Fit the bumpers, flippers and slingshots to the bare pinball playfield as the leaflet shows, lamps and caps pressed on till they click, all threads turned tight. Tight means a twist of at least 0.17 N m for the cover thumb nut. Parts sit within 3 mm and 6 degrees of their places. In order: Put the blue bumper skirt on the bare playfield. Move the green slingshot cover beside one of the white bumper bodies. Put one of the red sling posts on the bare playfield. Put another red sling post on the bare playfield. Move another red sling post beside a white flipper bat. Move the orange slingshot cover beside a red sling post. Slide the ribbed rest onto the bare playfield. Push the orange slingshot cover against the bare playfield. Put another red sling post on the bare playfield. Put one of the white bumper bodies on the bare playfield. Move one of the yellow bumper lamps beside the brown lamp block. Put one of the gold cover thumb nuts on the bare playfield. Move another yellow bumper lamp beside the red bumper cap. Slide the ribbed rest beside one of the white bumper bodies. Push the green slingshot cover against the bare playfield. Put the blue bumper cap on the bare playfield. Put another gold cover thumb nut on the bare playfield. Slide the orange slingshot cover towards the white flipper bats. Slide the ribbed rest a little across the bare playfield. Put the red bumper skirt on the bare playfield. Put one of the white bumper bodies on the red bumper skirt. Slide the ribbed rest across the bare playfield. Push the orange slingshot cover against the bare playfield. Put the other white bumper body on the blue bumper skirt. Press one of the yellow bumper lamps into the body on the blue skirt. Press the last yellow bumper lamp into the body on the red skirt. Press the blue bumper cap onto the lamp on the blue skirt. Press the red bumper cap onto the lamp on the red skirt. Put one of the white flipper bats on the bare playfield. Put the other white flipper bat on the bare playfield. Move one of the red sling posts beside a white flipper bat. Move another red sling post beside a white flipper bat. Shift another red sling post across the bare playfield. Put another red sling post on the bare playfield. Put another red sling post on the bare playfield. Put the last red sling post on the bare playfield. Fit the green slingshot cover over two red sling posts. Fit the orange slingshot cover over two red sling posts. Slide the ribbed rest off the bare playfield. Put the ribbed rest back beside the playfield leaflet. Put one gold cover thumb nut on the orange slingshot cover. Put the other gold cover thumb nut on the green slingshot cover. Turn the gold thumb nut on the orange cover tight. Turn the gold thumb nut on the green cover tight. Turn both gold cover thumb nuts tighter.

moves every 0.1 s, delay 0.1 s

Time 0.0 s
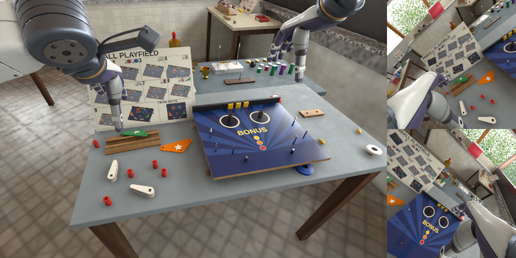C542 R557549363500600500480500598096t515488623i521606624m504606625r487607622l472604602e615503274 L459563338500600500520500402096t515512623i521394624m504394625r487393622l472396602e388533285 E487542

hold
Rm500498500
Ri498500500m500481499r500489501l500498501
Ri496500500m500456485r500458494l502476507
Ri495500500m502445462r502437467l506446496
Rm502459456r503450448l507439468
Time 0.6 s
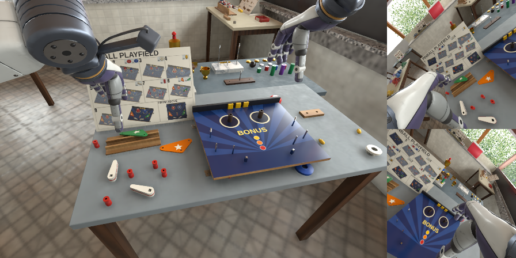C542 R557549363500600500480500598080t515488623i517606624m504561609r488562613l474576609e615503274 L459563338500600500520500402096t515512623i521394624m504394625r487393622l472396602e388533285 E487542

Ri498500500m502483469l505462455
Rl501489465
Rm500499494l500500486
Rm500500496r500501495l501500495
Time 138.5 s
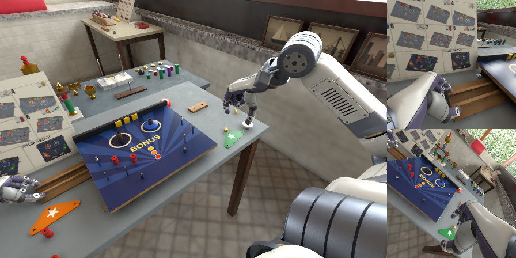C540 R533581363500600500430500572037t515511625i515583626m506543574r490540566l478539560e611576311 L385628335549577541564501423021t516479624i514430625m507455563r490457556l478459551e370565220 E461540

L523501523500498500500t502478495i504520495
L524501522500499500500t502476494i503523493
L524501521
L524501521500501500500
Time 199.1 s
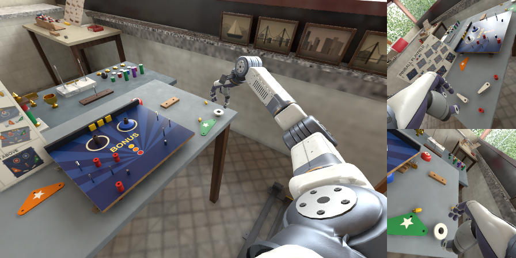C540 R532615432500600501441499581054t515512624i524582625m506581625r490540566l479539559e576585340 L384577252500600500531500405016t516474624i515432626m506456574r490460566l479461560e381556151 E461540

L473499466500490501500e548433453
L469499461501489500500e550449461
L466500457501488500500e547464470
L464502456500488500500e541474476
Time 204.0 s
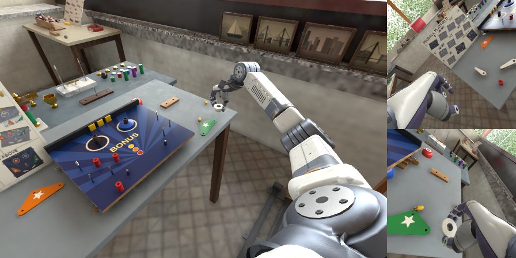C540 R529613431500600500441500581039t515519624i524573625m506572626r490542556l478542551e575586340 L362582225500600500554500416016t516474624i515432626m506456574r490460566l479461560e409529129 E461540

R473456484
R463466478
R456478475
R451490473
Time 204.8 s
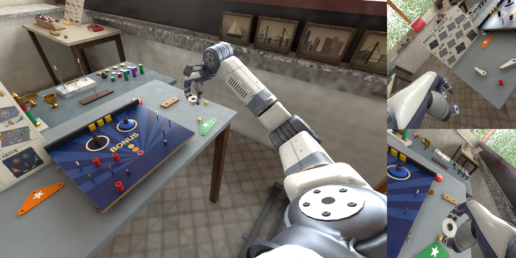C540 R495601412500600500441500581039t515519624i524573625m506572626r490542556l478542551e565587343 L362582225500600500554500416016t516474624i515432626m506456574r490460566l479461560e409529129 E461540

R450500471
R450500472
R451501472
R450502472
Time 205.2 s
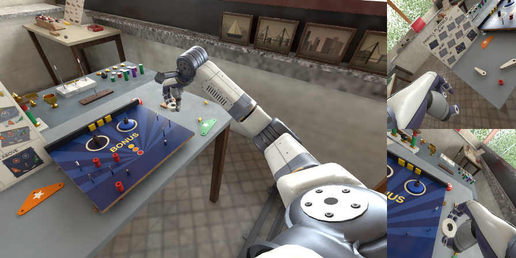C540 R475601401500600500441500581039t515519624i524573625m506572626r490542556l478542551e554591344 L362582225500600500554500416016t516474624i515432626m506456574r490460566l479461560e409529129 E461540

R454508473
R464522479e480510497
R476533486
R489533494
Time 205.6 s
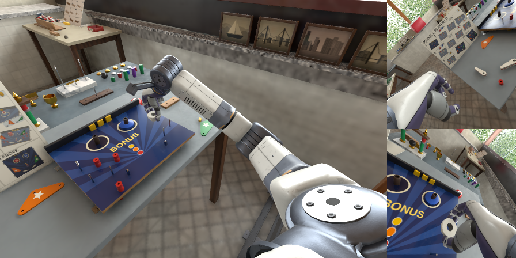C540 R462610394500600500441500581039t515519624i524573625m506572626r490542556l478542551e545595343 L362582225500600500554500416016t516474624i515432626m506456574r490460566l479461560e409529129 E461540

R497524498
R501516500
R501511500
R500508500
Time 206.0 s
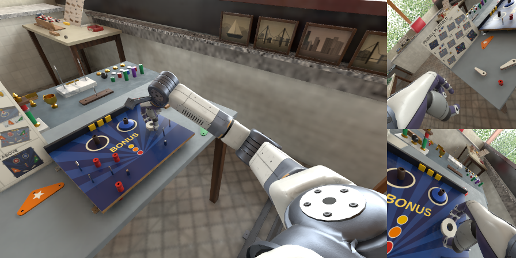C540 R462616394500600500441500581039t515519624i524573625m506572626r490542556l478542551e546598342 L362582225500600500554500416016t516474624i515432626m506456574r490460566l479461560e409529129 E461540

R500506500
hold
hold
Rt500514498i499493499r500501500
Rt500506499i500497499m500497499
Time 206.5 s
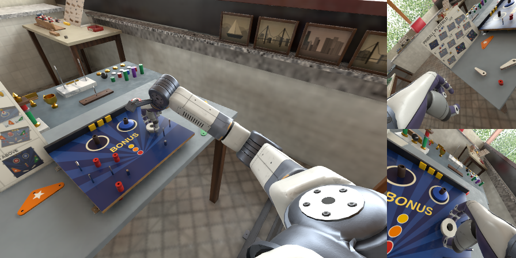C540 R462617394500600500441500581039t515519624i524573625m506572626r490542556l478542551e546599341 L362582225500600500554500416016t516474624i515432626m506456574r490460566l479461560e409529129 E461540

Rt500499500i500501500m500501500r500499500
Rt500498500i500503500m500503500r500499500
Rt500496500i500505500m500504500
Rt500493500i500507500m500509500r500499502l500499501
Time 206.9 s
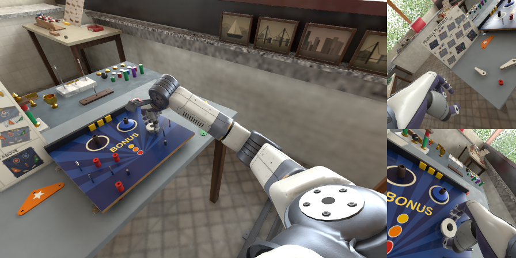C540 R462617394500600500441500581044t515516624i524577625m506575626r490542556l478542551e546599341 L362582225500600500554500416016t516474624i515432626m506456574r490460566l479461560e409529129 E461540

Rt500495500i500505500m500507500r500499506l501498505
Rt500498500m500504500r500499505l500499504
Rl500499503
Rr500500502l500500502
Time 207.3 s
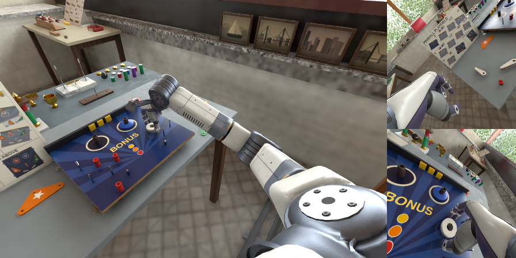C540 R462617394500600500441500581054t515512624i524581625m506582626r490540562l478540556e546599341 L362582225500600500554500416016t516474624i515432626m506456574r490460566l479461560e409529129 E461540

Rr500500502
R500496500r500500502l500500502
R500490500r500500502
R500480500r500500502l500500502
R500471500r500500502
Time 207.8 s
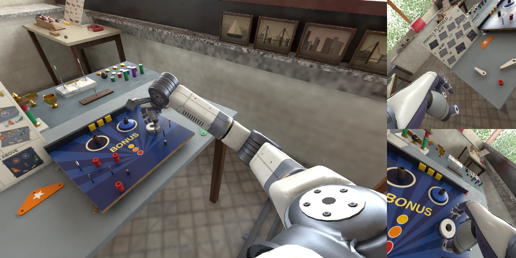C540 R462612394500600500441500581054t515512624i524581625m506582626r490540565l478540558e546597342 L362582225500600500554500416016t516474624i515432626m506456574r490460566l479461560e409529129 E461540

R500470500l501500501
R500478500l501499501
R500488500
hold
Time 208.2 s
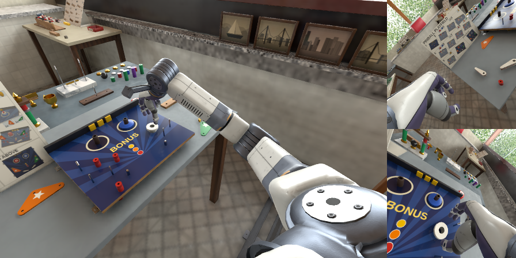C540 R462604394500600500441500581054t515512624i524581625m506582626r490540566l479539559e544594344 L362582225500600500554500416016t516474624i515432626m506456574r490460566l479461560e409529129 E461540

hold
hold
B500498502
B502491510
B505479523
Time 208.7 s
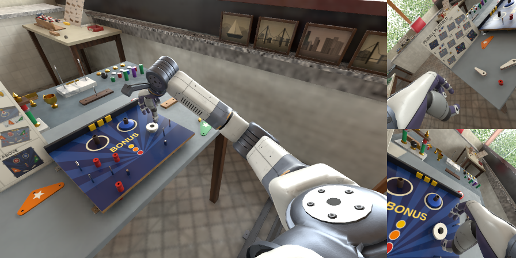C540 R462604394500600500441500581054t515512624i524581625m506582626r490540566l479539559e544593345 L362582225500600500554500416016t515474624i515432626m506456574r490460566l479461560e409529130 E461540

B507465538
B509453551
B509444560
B507437567
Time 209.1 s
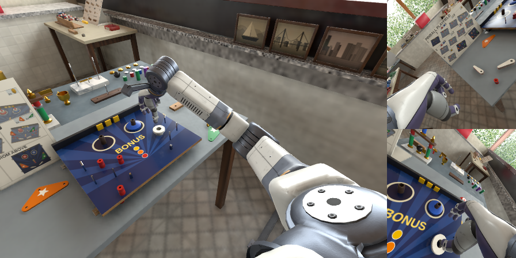C540 R462604394500600500441500581054t515512624i524581625m506582626r490540566l479539559e543593347 L362582225500600500554500416016t516474624i515432626m506456574r490460566l479461560e414529129 E461540

R500500500 B505434570
B502436569
B498441563
B496449556
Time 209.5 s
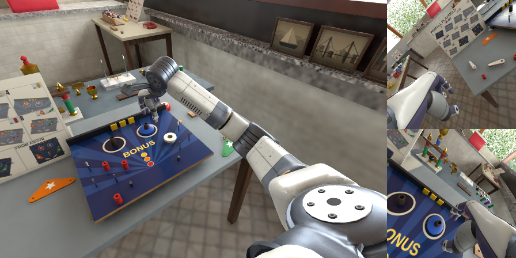C540 R462604394500600500441500581054t515512624i524581625m506582626r490540566l479539559e543593344 L362582225500600500554500416016t516474624i515432626m506456574r490460566l479461560e409529129 E460540

B495459546
B495471532
B497485516
hold
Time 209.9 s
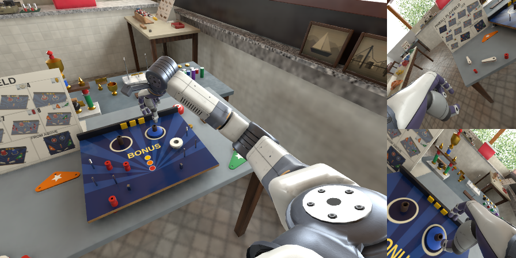C540 R462604394500600500441500581054t515512624i524581625m506582626r490540566l479539559e543593344 L362581225500600500554501416016t516474624i515432626m506456574r490460566l479461560e409529129 E460540

hold
hold
hold
hold
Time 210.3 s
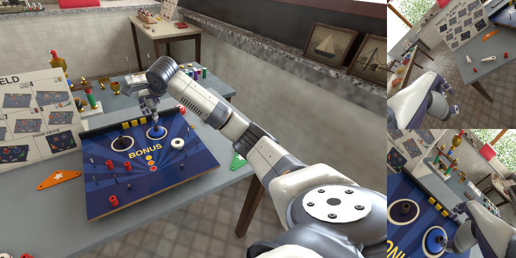C540 R462604394500600500441500581054t515512624i524581625m506582626r490540566l479539559e544593344 L363582225500600500554500416016t515474624i515432626m506456574r490460566l479461560e409529129 E461540

hold
hold
hold
Rt500499500i499502500m500498499
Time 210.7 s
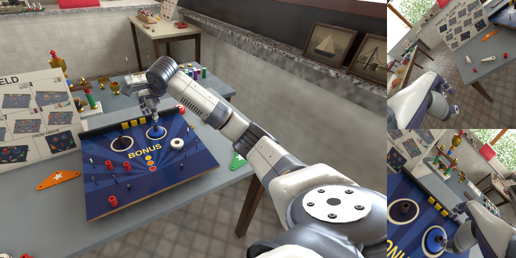C540 R462604394500600500441500581054t515512624i524581625m506582626r490540566l479539559e544593344 L362582225500600500554500416016t516474624i515432626m506456574r490460566l479461560e409529129 E461540

Rt500494501i498508501m499485493
Rt500485501i495517501m498473480
Rt500480499i494517499m499469462
Rt501483498i494514497m501477462
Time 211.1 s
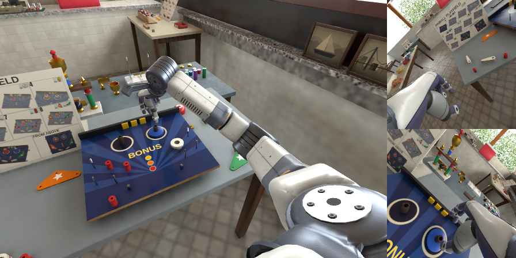C540 R462604394500600500441500581061t515501626i520596627m505559611r490540566l479539559e544593344 L362582225500600500554500416016t516474624i515432626m506456574r490460566l479461560e409529129 E461540

Rt500490498m501490472
Ri498506498
Rm500500494
hold
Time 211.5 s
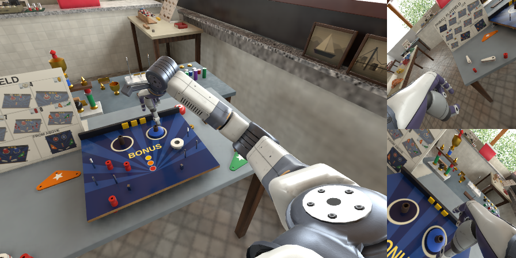C540 R462604394500600500441500581071t515488623i515605624m506544575r490540566l479539559e544593344 L362582225500600500554500416016t516474624i515432626m506456574r490460566l479461560e409529129 E461540

hold
R509500500501498499500t500510502i500494502
R519500501502496498500t500517502i500489502
R537499502505493497500t500516501i500488501
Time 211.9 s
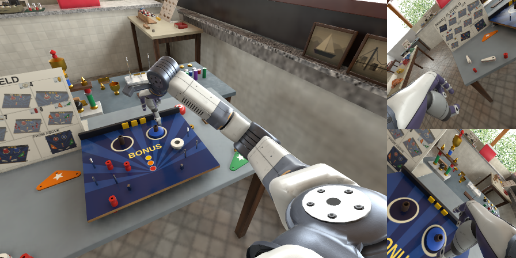C540 R465604394501600501439500579060t515497625i515599626m506544574r490540566l479539559e547593344 L362582225500600500554500416016t516474624i515432626m506456574r490460566l479461560e409529129 E461540

R549499502506490497500t500511500i500489500
R559499501507488496500t500510499i500491499
R562499502507488495500t500513500i500489500
R562499502508488495500t500513500i500488500
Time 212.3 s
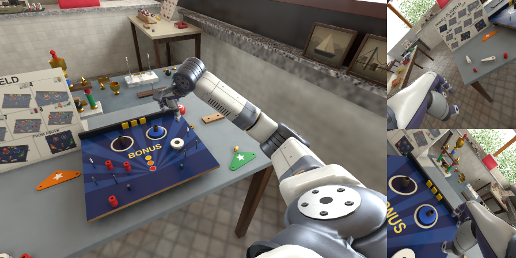C540 R489604395507599513427496568033t515515624i515583625m506544574r490540566l479539559e568591340 L362582225500600500554500416016t516474624i515432626m506456574r490460566l479461560e409529129 E461540

R562500502508488495500t500511500i500488500
R558500501507488495500t500509500i500488500
R556499502507489495500t500504500
R545499502505491496500t500502499i500495499e550445477
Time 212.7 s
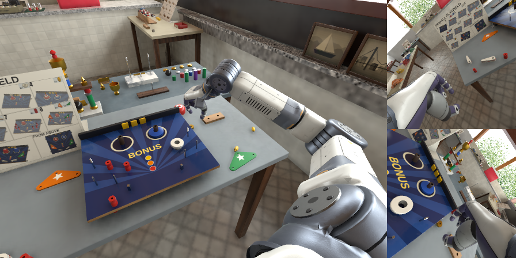C540 R510604396510597523418495557018t515524624i516571626m506544574r490540566l479539559e593579330 L362582225500600500554500416016t516474624i515432626m506456574r490460566l479461560e409529129 E461540

R533499501504493497500t500503500i499495500e536433483
R524500500503495498500t500503499i500495499e523411487
R519500500502495499500t500499500i499500500e510409489
R520500500502496499500t500502500i500497500e502424488
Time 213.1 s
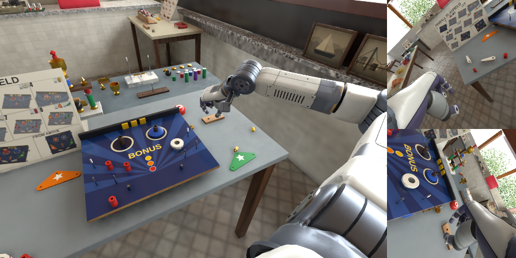C540 R521604396511595529413496549013t515526624i515566625m506544574r490540566l479539559e603548324 L362582225500600500554500416016t516474624i515432626m506456574r490460566l479461560e409529129 E461540

R524499501503495499500t500501501i500500501e500446486
R538500502505493497500t501504499i501496499e506458478
R553499503506490496500t500501500i499500500e512468471
R562499503507489496500i499501500e519486467
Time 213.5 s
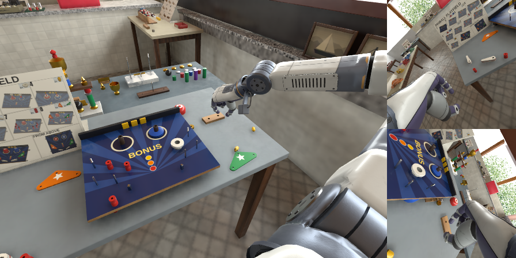C540 R535603396512593535409496540010t515529624i516565625m506544574r490540566l479539559e605529316 L362582225500600500554500416016t516474624i515432626m506456574r490460566l479461560e409529129 E461540

R563500502508488495500
R557505501508487494500t500499500
R549512501507487494500
R537527501505491496500
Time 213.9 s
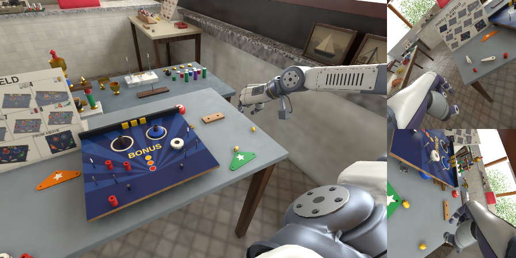C540 R559605397511587548403499523012t515527624i515566625m506544574r490540566l479539559e613533305 L362582225500600500554500416016t516474624i515432626m506456574r490460566l479461560e409529129 E461540

R526540501
R514541500
R506530501
R501515500
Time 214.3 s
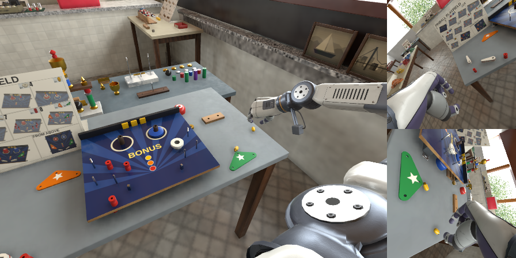C540 R564618397510587549402500521013t515527624i515566625m506544574r490540566l479539559e615540305 L362582225500600500554500416016t516474624i515432626m506456574r490460566l479461560e409529129 E461540

hold
hold
hold
hold
R500506504500499500500
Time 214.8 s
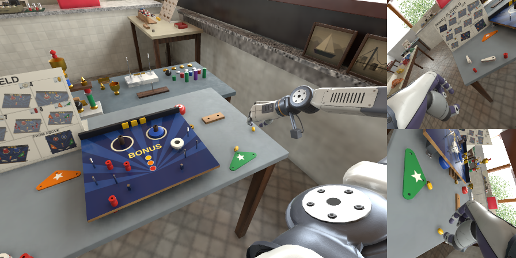C540 R564619397511587549402500521013t515527624i515566625m506544574r490540566l479539559e615540305 L362582225500600500554500416016t516474624i515432626m506456574r490460566l479461560e409529129 E461540

R501513508500498500500
R502522513500497501500
R503526516500497501500
R503523514
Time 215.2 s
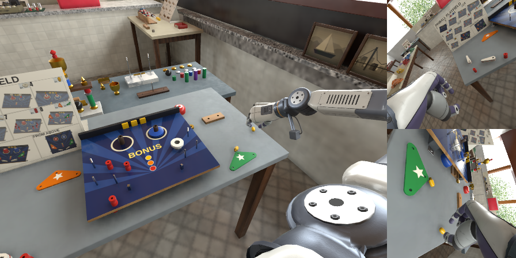C540 R565625401509587549402499519013t515527624i515566625m506544574r490540566l479539559e614546310 L362582225500600500554500416016t516474624i515432626m506456574r490460566l479461560e409529129 E461540

R502516509
R501508504
hold
hold
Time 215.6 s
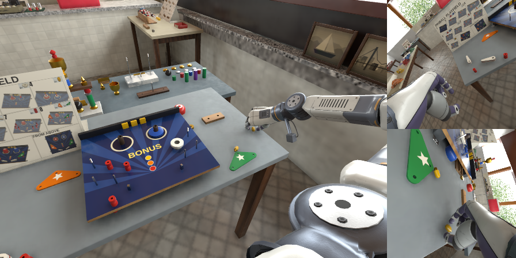C540 R565630404508587549402499517012t514527624i515566625m506544574r490540566l479539559e613549313 L362582225500600500554500416016t516474624i515432626m506456574r490460566l479461560e409529130 E461540

Rt501500501
hold
Rt501504500i501495500
Rt501505500
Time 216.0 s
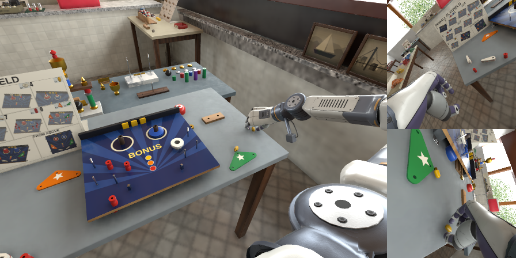C540 R565630404508587549402499518012t514528624i515566625m506544574r490540566l479539559e613549313 L362582225500600500554500416016t516474624i515432626m506456574r490460566l479461560e409529130 E461540

Rt501506500i501494500
R501503501i501494500
Rt501505500i501493500
Rt500505500i501492499
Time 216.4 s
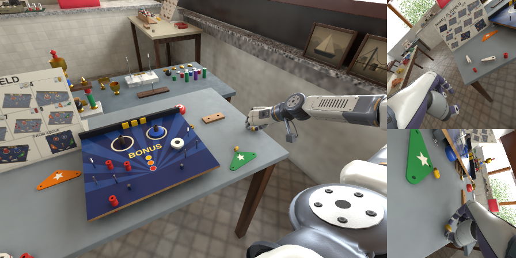C540 R565630404508587550402499517004t515534625i515562627m506544574r490540566l479539559e613549313 L362582225500600500554500416016t516474624i515432626m506456574r490460566l479461560e409529130 E461540

Rt500505500i501491499
Rt500501500i501493499
Rt501505498i502491497m500500499
Rt501510496i502487495m501500497r500500497l500500498
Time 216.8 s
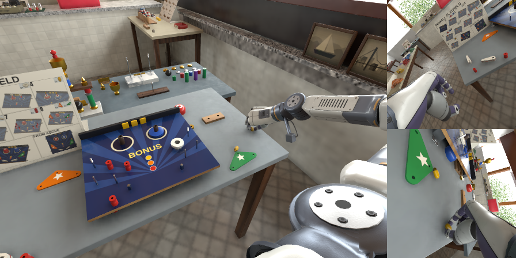C540 R565630404508587550402499517002t515535625i515560627m506544574r490540566l479539559e613549313 L362582225500600500554500416016t516474624i515432626m506456574r490460566l479461560e409529130 E461540

Rt501513496i502486495l501500497
Rm500500497r500500497
Rm500500497r500500497l501501497
Ri502486495m500500497r500500497
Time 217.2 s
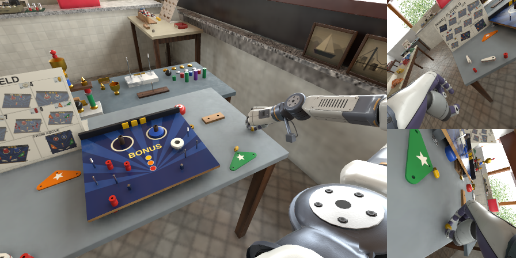C540 R565630404508586550402499517000t515536624i515559626m506544570r490540562l479539556e613549313 L362582225500600500554500416016t516474624i515432626m506456574r490460566l479461560e409529129 E461540

R502503500t502511496m500500497r500500497l500500498
Rm500500497r500500497l500500498
hold
Rm500500497r500501498l500501498
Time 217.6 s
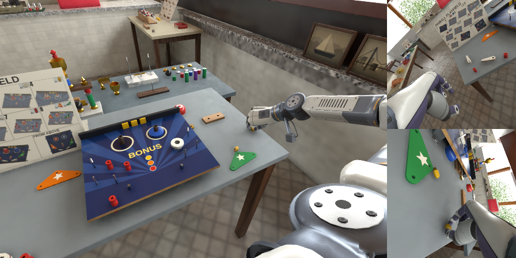C540 R565630404508587550402499517000t515536624i516559626m507544566r491540558l479540553e613549313 L362582225500600500554500416016t516474624i515432626m506456574r490460566l479461560e409529129 E461540

R502502500
R502500500
R502496500m500501498r499501499l500501499
R501489500
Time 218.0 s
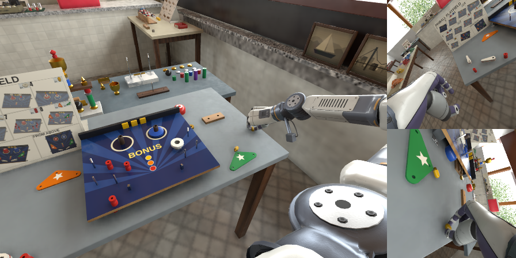C540 R565629404508587549402499517001t515536624i516558626m507545564r490541557l479541552e612549312 L362582225500600500554500416016t516474624i515432626m506456574r490460566l479461560e409529129 E461540

R497480505t501508497i502491497r499501499
R490473514t500505498i501494498m500499500r500501500
R481475526t500506498m500499502r500501501l500500501
R474486537r500500502l500500502
